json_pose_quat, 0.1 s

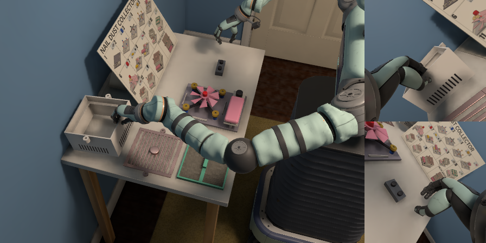R 495 -279 97, 0 0 -100, 96 29 0, 30, tips 13 18 104, 20 60 105, 5 60 105. L 733 240 118, 32 -1 -95, -95 3 -32, 0, tips 14 -38 101, 19 -47 105, 5 -47 104. Base. Camera 324 983 1166, 16 -60 -78, -96 -27 1
{"right": {"position": [0.495, -0.279, 0.097], "rotation": [0.002, -0.596, -0.803, -0.001], "gripper": 0.030, "thumb": [0.013, 0.018, 0.104], "index": [0.020, 0.060, 0.105], "middle": [0.005, 0.060, 0.105]}, "left": {"position": [0.733, 0.240, 0.118], "rotation": [0.113, -0.685, 0.710, -0.118], "gripper": 0.000, "thumb": [0.014, -0.038, 0.101], "index": [0.019, -0.047, 0.105], "middle": [0.005, -0.047, 0.104]}, "base": [0.000, 0.000, 0.000]}

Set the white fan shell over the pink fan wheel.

{"left": {"position": [0.733, 0.240, 0.128], "rotation": [0.115, -0.685, 0.710, -0.118], "thumb": [0.021, -0.076, 0.068], "index": [0.013, -0.020, 0.088], "middle": [0.003, -0.023, 0.087]}}
